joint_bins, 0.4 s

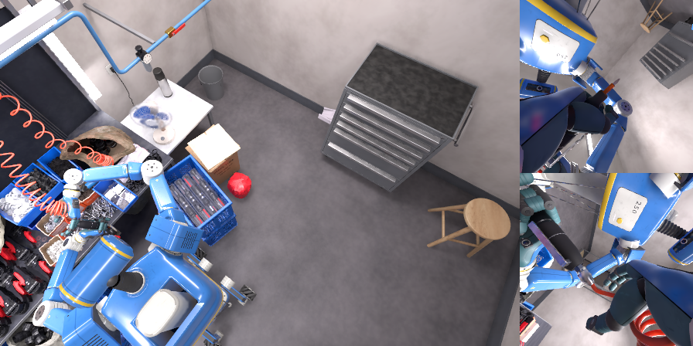R joints 73 46 -52 86 -28 73 32, 519 53 374, 14 94 -32, -99 15 0, 66, tips 15 6 124, 21 88 125, 4 88 125. L joints 50 36 -65 79 2 70 -18, 507 -76 221, 26 -93 25, 94 19 -29, 0, tips 36 -64 102, 20 -36 70, 6 -34 70. Torso joints 560. Base. Camera -360 -236 1559, 25 -33 -91, -81 -59 -1

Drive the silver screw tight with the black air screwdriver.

122 135 128 135 127 124 128 176 128 128 128 128 128 128 128 128 128 128 130 128 130 127 124 127 0 128 128 128 128 128 128 128 128 128 128 128 128 128
